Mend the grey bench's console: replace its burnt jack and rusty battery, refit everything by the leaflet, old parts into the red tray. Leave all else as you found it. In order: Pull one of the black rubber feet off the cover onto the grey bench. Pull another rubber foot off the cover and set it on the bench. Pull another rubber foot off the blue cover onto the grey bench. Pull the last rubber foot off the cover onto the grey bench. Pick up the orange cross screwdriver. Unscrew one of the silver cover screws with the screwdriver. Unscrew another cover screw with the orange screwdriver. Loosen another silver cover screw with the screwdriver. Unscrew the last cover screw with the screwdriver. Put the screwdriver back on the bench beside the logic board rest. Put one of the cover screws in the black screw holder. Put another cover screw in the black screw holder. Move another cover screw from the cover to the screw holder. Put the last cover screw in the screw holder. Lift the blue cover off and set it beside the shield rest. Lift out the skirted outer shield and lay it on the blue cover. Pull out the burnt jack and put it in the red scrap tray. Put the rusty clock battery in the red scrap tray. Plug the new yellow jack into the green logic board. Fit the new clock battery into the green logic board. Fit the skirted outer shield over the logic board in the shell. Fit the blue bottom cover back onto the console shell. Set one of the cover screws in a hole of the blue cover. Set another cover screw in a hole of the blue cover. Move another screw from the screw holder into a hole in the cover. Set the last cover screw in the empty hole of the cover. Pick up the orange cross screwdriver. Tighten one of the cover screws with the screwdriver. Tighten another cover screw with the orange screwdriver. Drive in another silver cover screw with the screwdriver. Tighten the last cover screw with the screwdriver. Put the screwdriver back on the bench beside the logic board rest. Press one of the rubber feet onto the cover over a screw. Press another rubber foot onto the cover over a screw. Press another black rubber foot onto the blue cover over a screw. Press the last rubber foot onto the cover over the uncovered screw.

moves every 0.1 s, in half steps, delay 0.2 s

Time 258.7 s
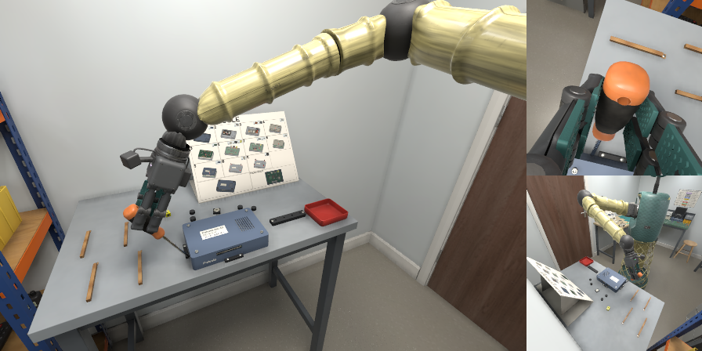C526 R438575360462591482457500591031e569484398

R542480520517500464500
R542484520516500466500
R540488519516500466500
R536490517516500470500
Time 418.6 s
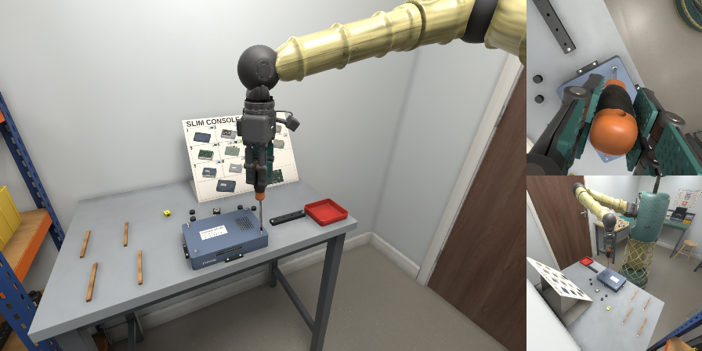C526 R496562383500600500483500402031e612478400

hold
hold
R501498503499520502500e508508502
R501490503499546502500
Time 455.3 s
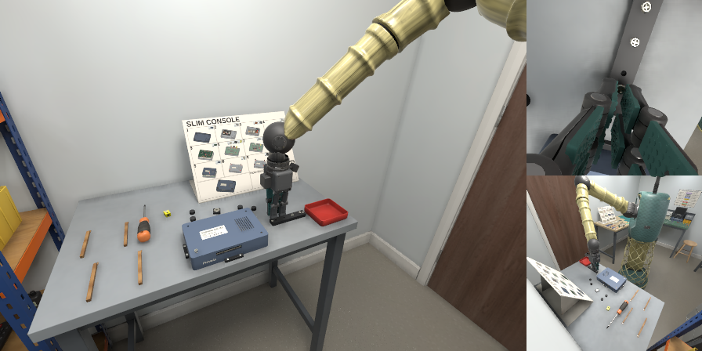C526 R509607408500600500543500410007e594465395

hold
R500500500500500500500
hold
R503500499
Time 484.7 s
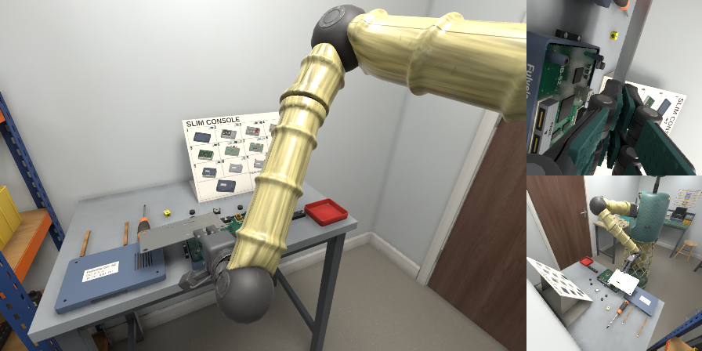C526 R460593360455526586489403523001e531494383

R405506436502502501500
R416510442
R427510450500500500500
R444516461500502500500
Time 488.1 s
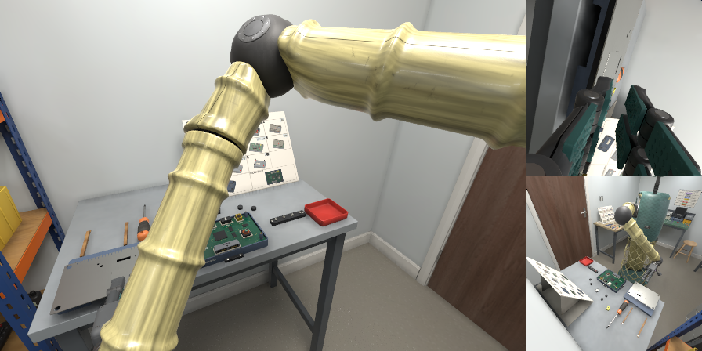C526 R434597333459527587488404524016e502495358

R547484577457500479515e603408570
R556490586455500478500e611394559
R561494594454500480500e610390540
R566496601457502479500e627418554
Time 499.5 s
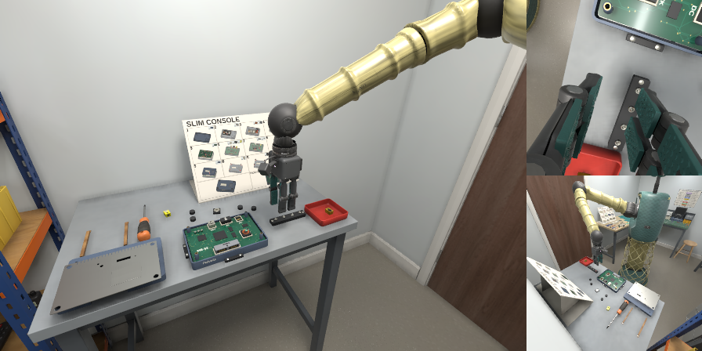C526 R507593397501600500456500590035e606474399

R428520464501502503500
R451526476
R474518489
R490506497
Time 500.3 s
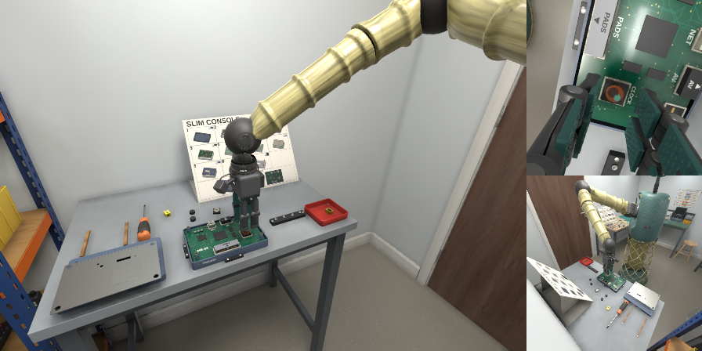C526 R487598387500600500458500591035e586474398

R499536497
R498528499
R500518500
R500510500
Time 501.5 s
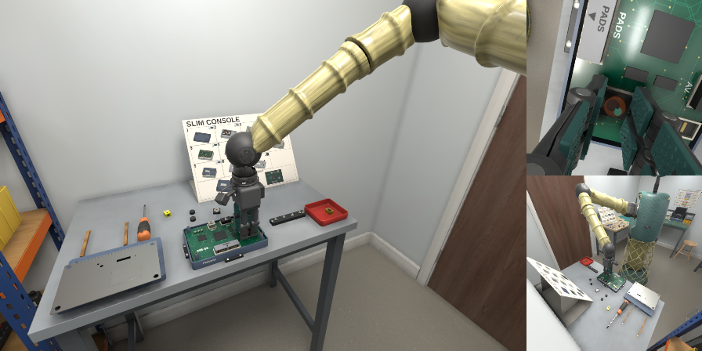C526 R487606387500600500458500591025e583478399

R498498499504500493500
R496498498506500485500
R496498498508500481500
R496498498509500482500
R496498498509500482500
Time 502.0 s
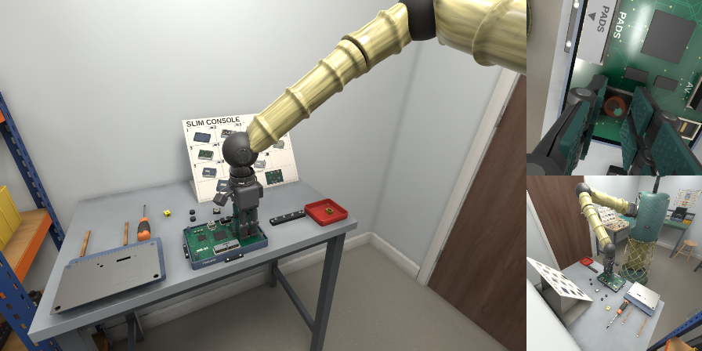C526 R486606387506600503458500591025e576476397

R498496499509500482500
R498496499508500481500
R499494497505500487500
R503490499494500511500
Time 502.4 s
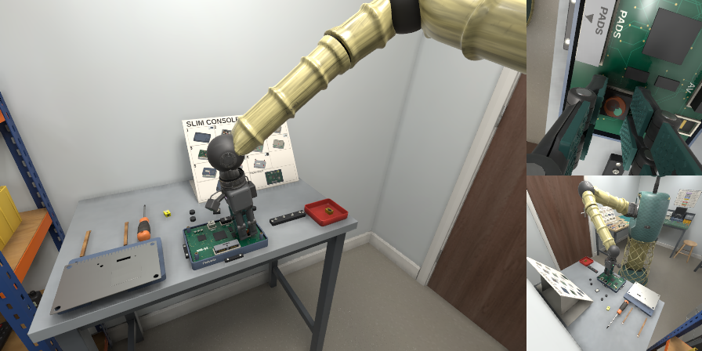C526 R486606387519598509458500591025e566473394

R508486502485500533500
R510488503487500529500
R502494501
hold
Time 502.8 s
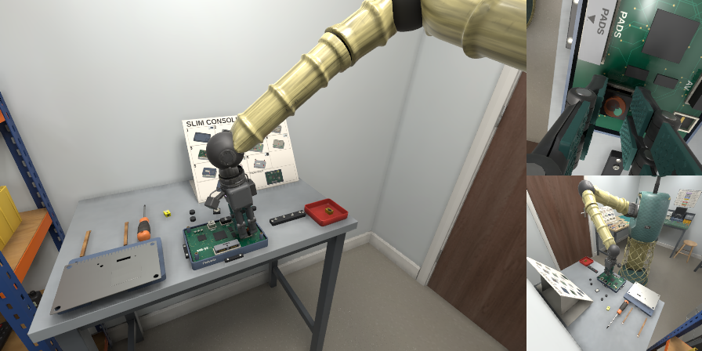C526 R487604387509599504458500591025e578474397

R496500495500500500500
hold
hold
hold
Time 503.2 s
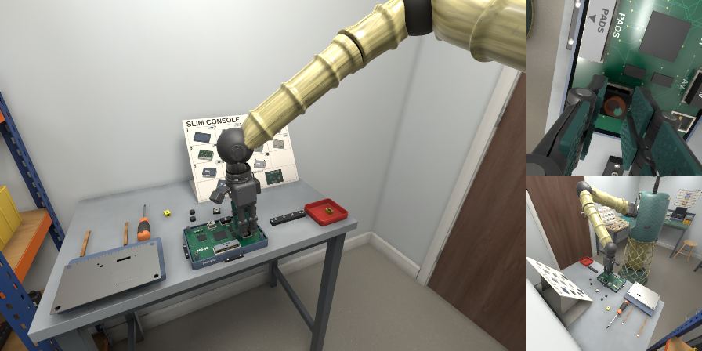C526 R486603387507600503457500591025e579475397

hold
R496498498
R498500499
hold
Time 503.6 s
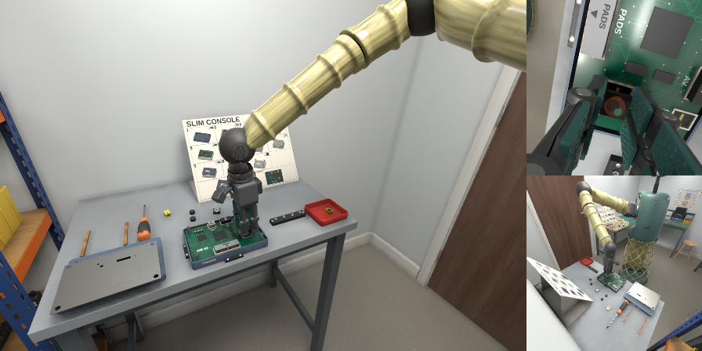C526 R487603387506600503458500591025e579475397

hold
R499498497
hold
R501486498
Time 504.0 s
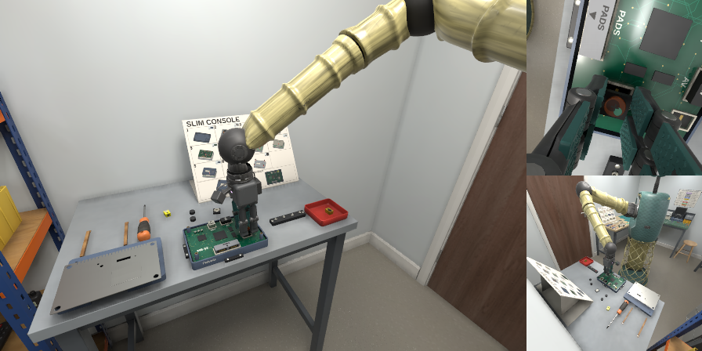C526 R487604388506600503458500591025e579475397

R502466501
R519450510
R552446525499498502500
R583456540498498504500
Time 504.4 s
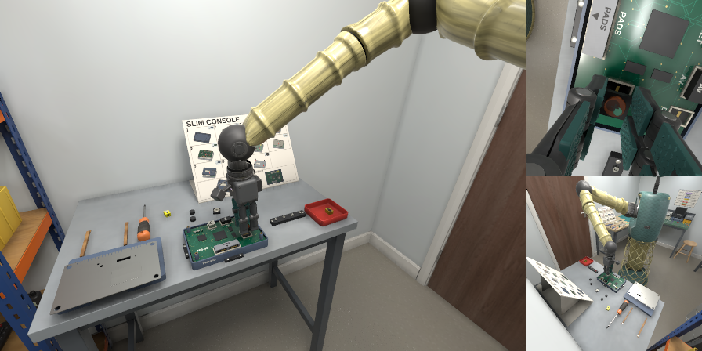C526 R487599388506600503457500590025e583472397

R604470548498498504500
R609480551498498504500
R609486551499498502500e640532497
R612492553497498501500
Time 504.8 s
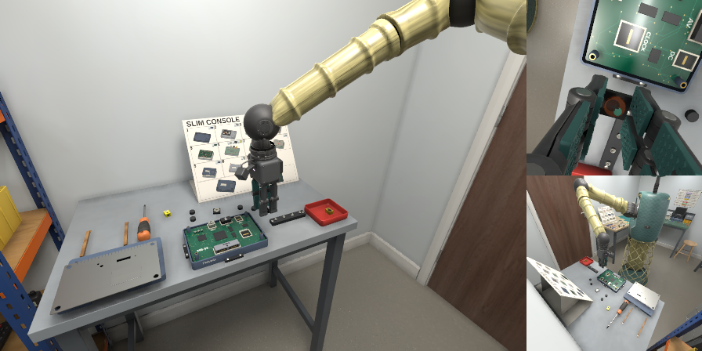C526 R506591397503600502456499590025e611472398

R616498555497498501500
R610504554499498502500
R599508548500498500500
R583516540
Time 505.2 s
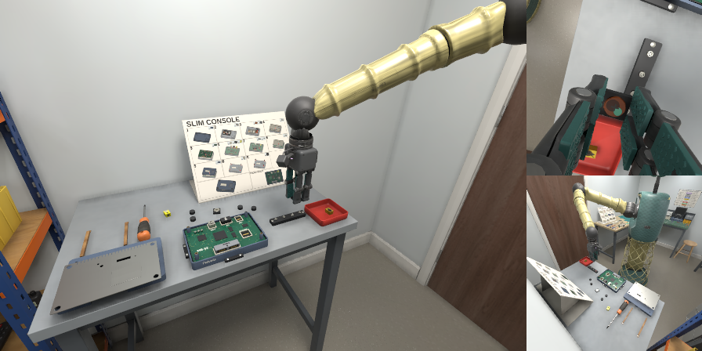C526 R530589408500600500455500589025e641483395

R564522529501500498500
R540522519
R516510508
hold
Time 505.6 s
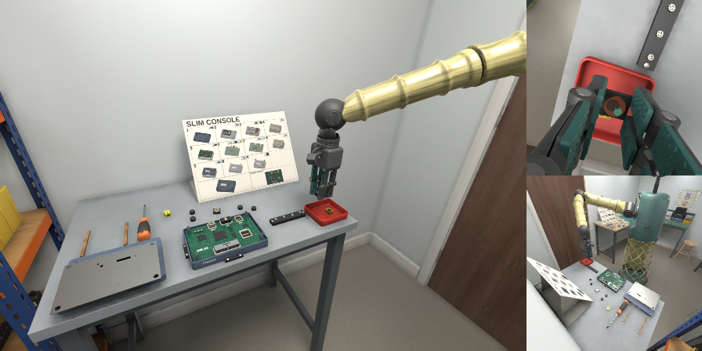C526 R546593416499600500454500589025e656493391

hold
R499498497
hold
hold
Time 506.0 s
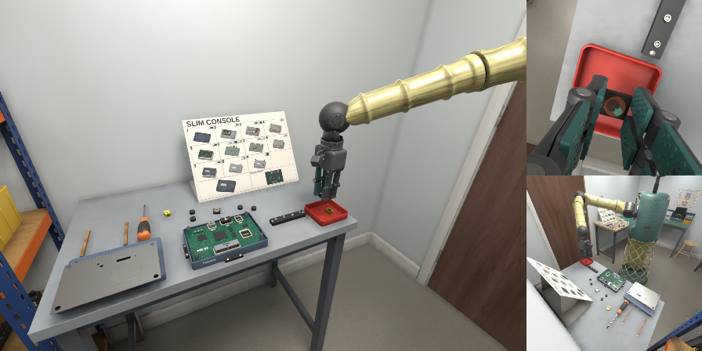C526 R547594417500600500454500589025e656493391

R502498501
hold
hold
hold
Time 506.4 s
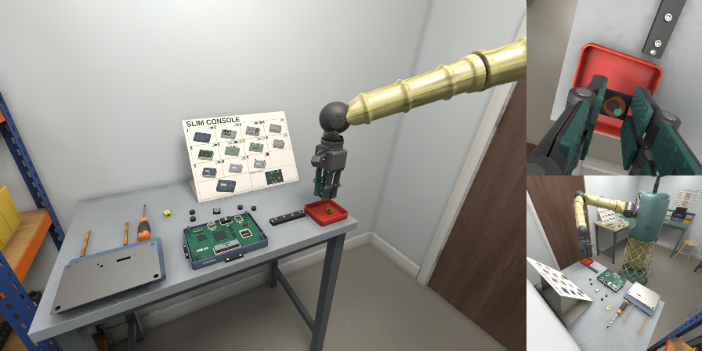C526 R547594417500600500454500589025e657493391

R499500497
R499502497
R499518497500502500500
R496536498500504500500
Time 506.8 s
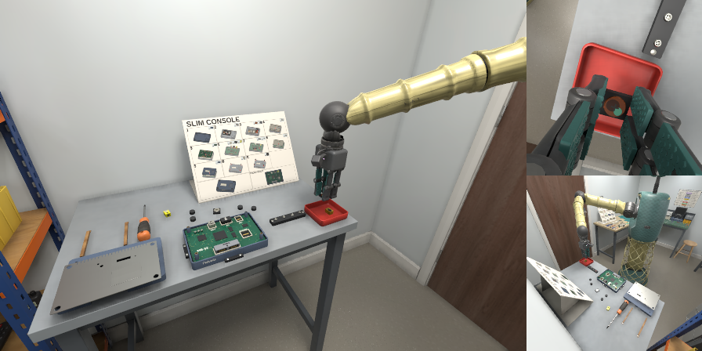C526 R547594417500600500454500589025e657493391

R496550498
R496556498
R499550497
R501536498
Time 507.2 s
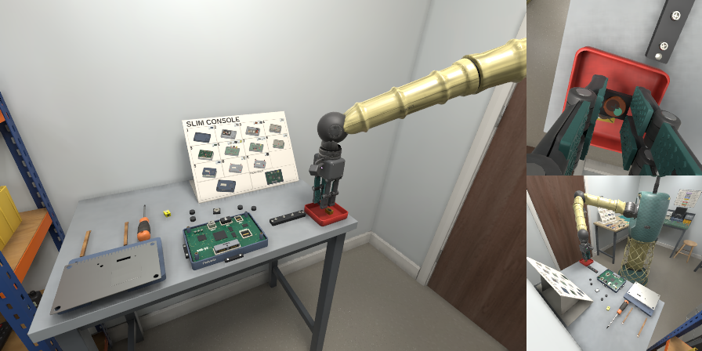C526 R547604417500600500456500590025e651493393

R501522498
R498512499500500500510
R498504499
hold
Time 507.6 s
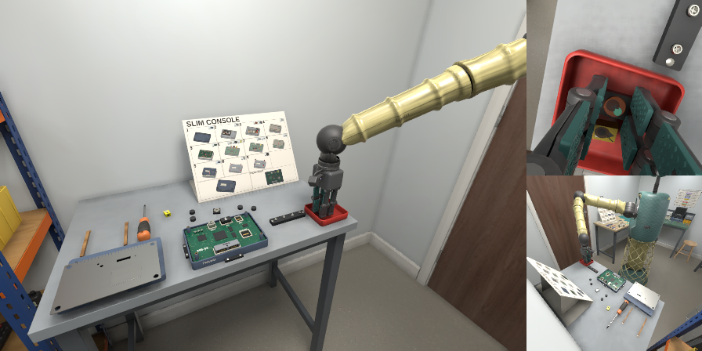C526 R547610417500600500456500590025e649493394

hold
hold
hold
hold
hold
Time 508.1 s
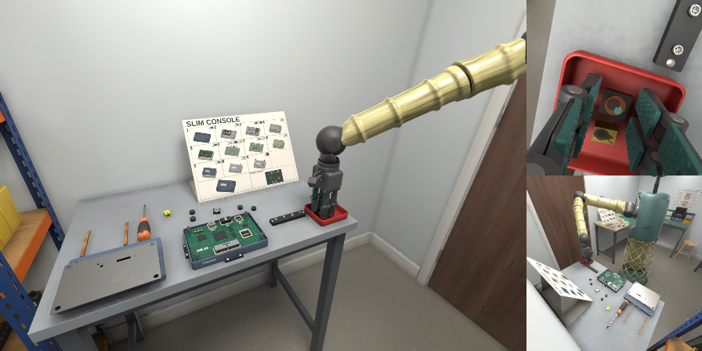C526 R547610417500600500456500590035e649493394

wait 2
R499486497
R499474497
R498458499
R494448499
R464446499
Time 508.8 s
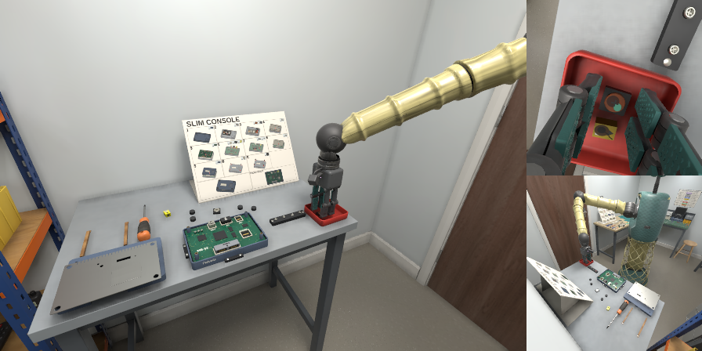C526 R547607416500600500456500590035e651493393

R428454500
R395468501
R377482498
R370488497
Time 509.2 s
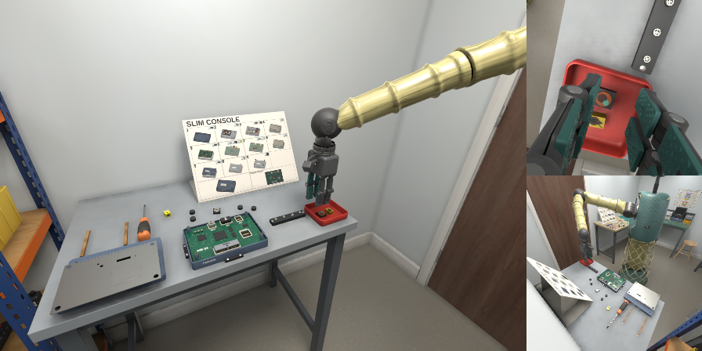C526 R537596417500600500456500590035e638483396

R368492498
R370496501
R370500501
R370498501
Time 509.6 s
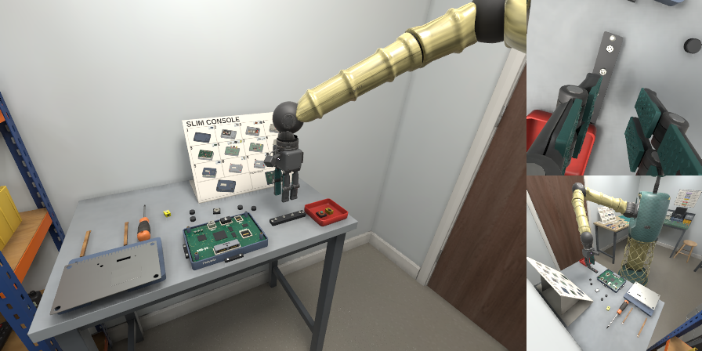C526 R509594416501600500456501590035e607476400

R367498499
R368500500
R370504501
R374504503
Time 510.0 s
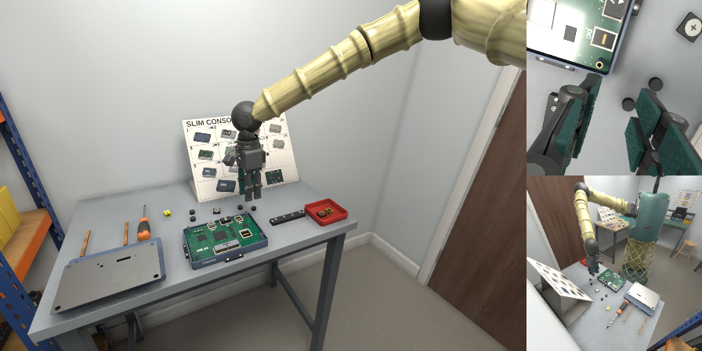C526 R481594416501600499456501590035e580478398

R372504502
R370506501
R372510502
R381514502
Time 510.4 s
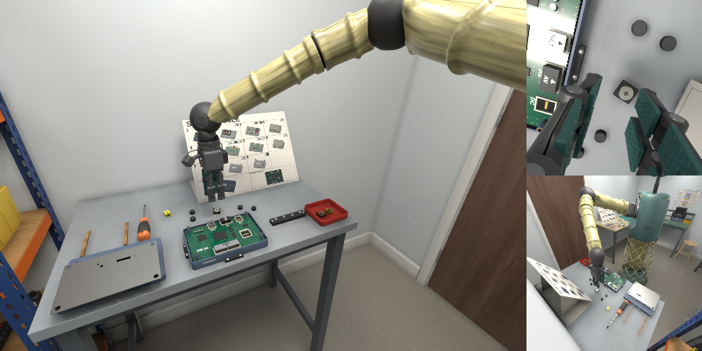C526 R453595417501600499456501590035e554485393

R393516502
R417522503
R439524504
R469516504
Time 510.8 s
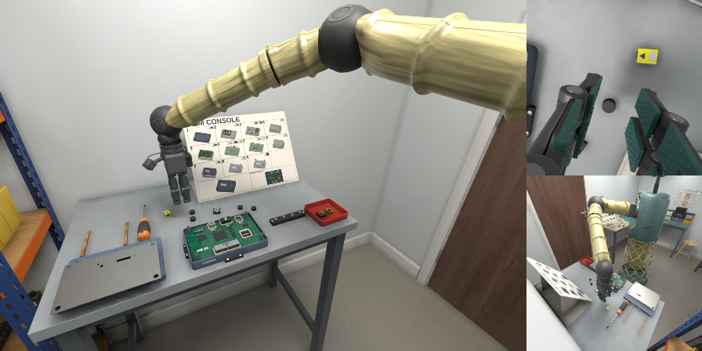C526 R428598416501600499456502590035e533496385

hold
R503498504
hold
hold
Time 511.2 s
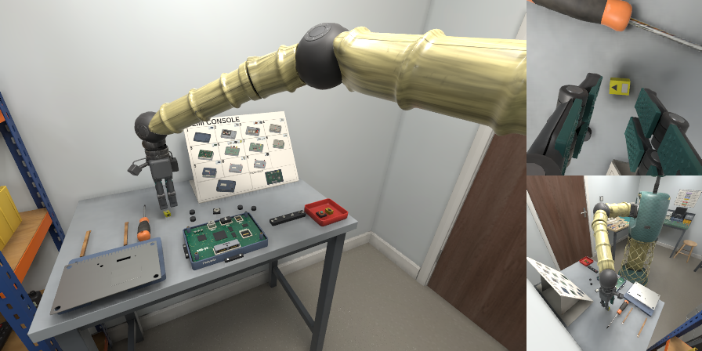C526 R422601417501600499456501590035e528500383

hold
R500498500502544501500
R498496499502588501500
R496496498502606501500
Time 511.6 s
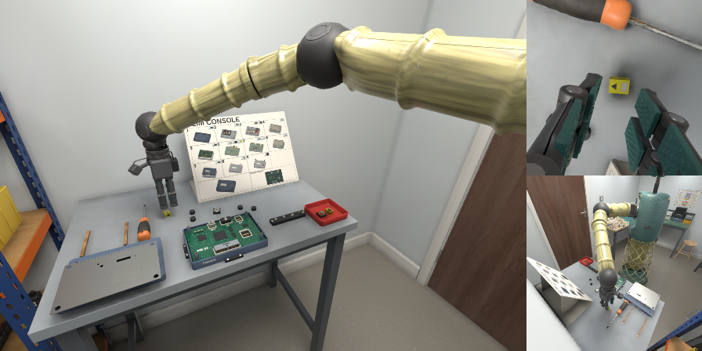C526 R422601417500600500459500591035e528499383

R495498497500608500500e483480484
R495500497500608500500
R493500496502606501500
R493500496502606501500
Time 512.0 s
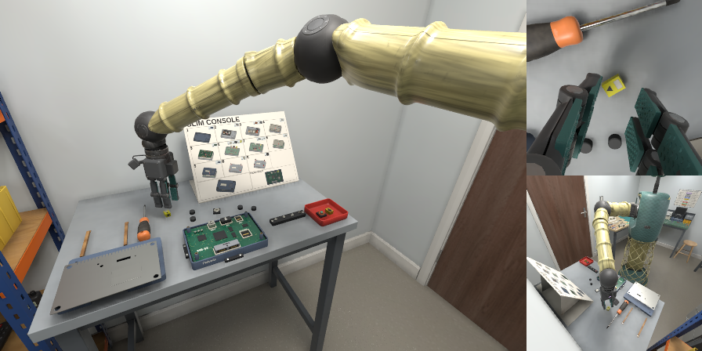C526 R422601417500600500535500594035e525496380

R493500496500606500500
R493502496500606500500e477486479
R491506495502606501500
R493506496502608501500
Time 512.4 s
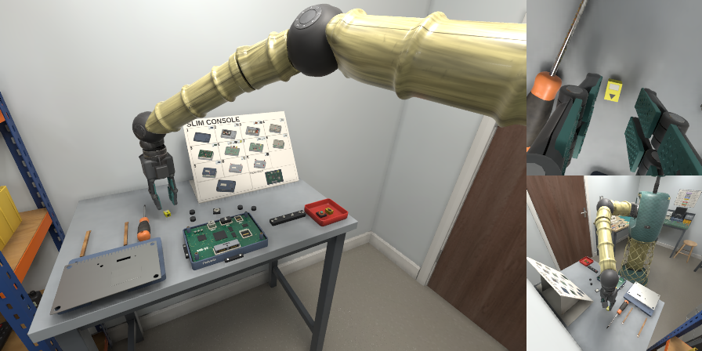C526 R420601416500600500591500541035e521493376

R496506495500610500500
R496508498500612500500
R495510497500612500500e473492474
R496508498500588500500
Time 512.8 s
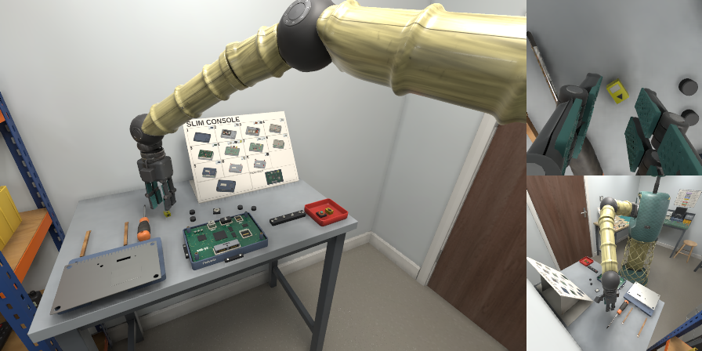C526 R419603415500600500592500462035e517491372

R498502499502542501500
hold
R502500501500500500500
R501500498
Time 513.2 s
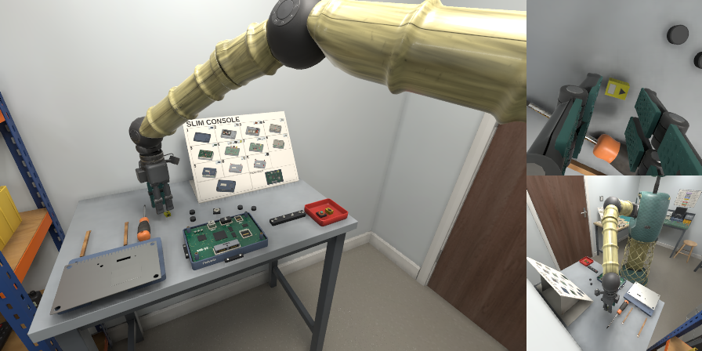C526 R418604415499600500562501422035e514490369

R503506499501500498496
R507518504e509524516
R509528505500498500500
R506528506
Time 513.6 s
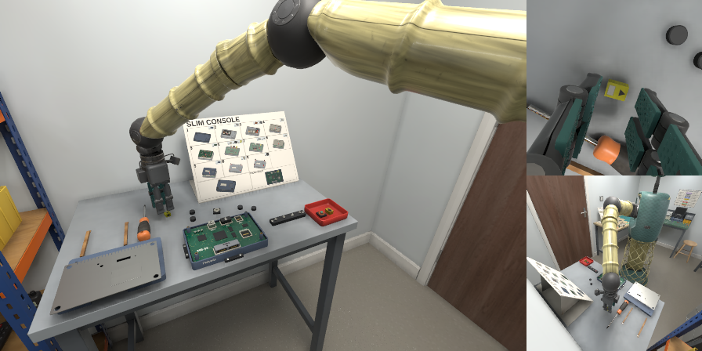C526 R419605415500600501562500422031e515492371

R500518500
R497510496
R499504497
R500502500
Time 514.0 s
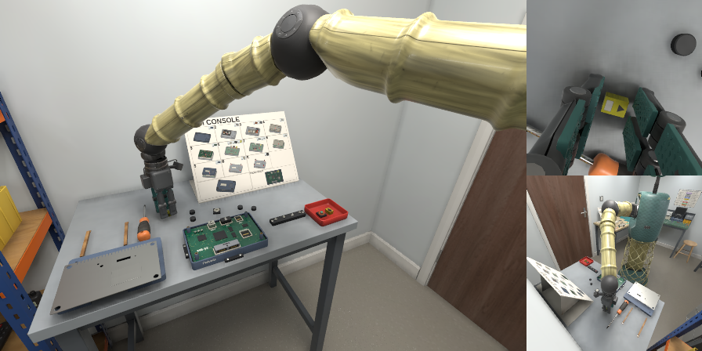C526 R420611416500600500563500422031e515495372

R500502500500500500469
hold
hold
hold
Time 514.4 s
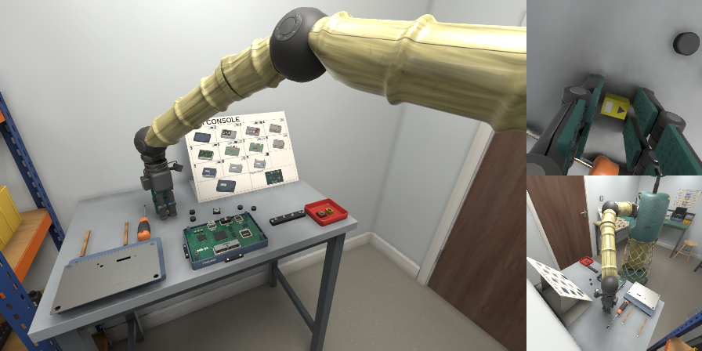C526 R419611416500600500563500422023e515496372

R500498500
R500490500
R501484498
R501488498
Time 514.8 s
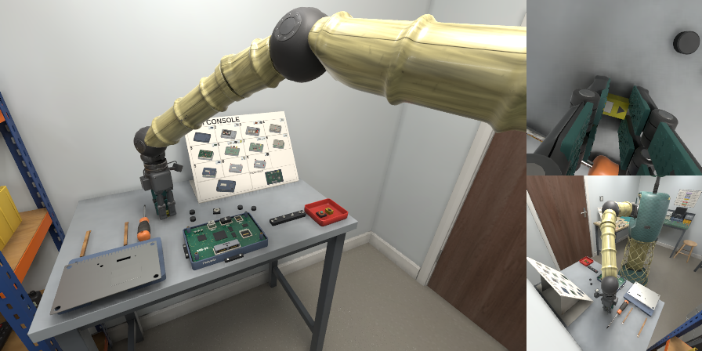C526 R419611416500600500563500422021e515496372

hold
hold
hold
hold
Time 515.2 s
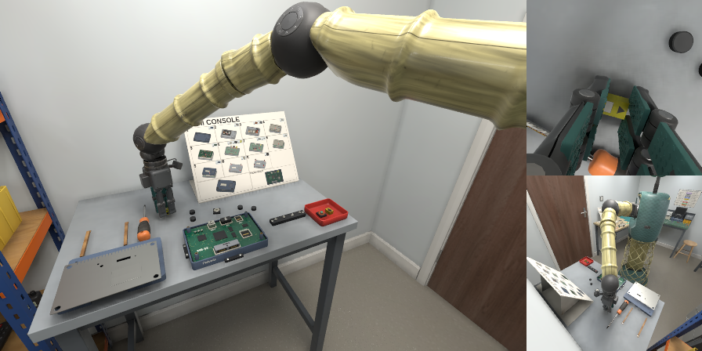C526 R420609416500600500563500422021e516494372

R500478500
R500458500500498500500
R504442500500490500500
R511440497500474500500
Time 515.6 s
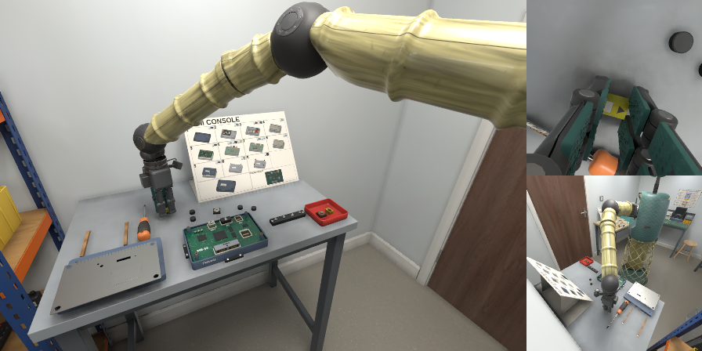C526 R419606416500600500563500422021e517491372

R525454495498444499500
R542472493498416499500
R560486493498402499500
R573486491498398499500e572464538
